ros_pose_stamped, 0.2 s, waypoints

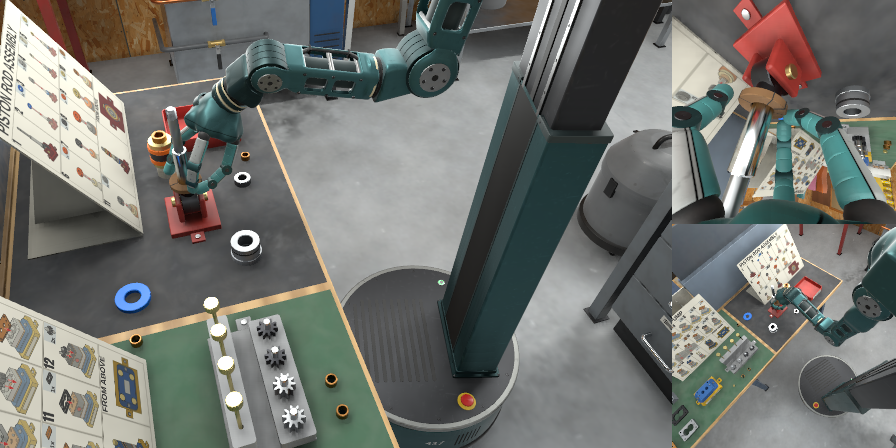R 526 116 946, 35 47 -81, -72 68 8, 42, tips 0 -72 152, 7 4 152, -7 4 152. Camera 340 833 1609, -6 -68 -73, -100 4 4
pose: {position: {x: 0.5259, y: 0.1161, z: 0.9464}, orientation: {x: -0.365, y: 0.880, z: 0.156, w: 0.262}}
gripper: {position: 0.0421}
thumb: {thumb_x: 0.0000, thumb_y: -0.0719, thumb_z: 0.1521}
index: {index_x: 0.0072, index_y: 0.0042, index_z: 0.1522}
middle: {middle_x: -0.0068, middle_y: 0.0039, middle_z: 0.1516}

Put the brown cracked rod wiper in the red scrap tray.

pose: {position: {x: 0.5263, y: 0.1142, z: 0.9447}, orientation: {x: -0.365, y: 0.880, z: 0.155, w: 0.262}}
gripper: {position: 0.0390}
thumb: {thumb_x: 0.0000, thumb_y: -0.0716, thumb_z: 0.1520}
index: {index_x: 0.0048, index_y: 0.0029, index_z: 0.1511}
middle: {middle_x: -0.0050, middle_y: 0.0030, middle_z: 0.1507}
